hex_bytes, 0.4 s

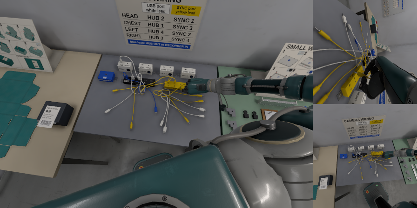R 173 644 387, -16 79 59, -98 -5 -20, 0, tips 19 35 107, 18 56 108, 6 45 62, -10 43 56, -22 42 51. Base. Head -18 65. Camera 741, 0 91 41, 100 0 0

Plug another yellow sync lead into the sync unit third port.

69A7139178BD4CE953FEB80D8417D880C7C67DD800800800800800800800800800800800800800800
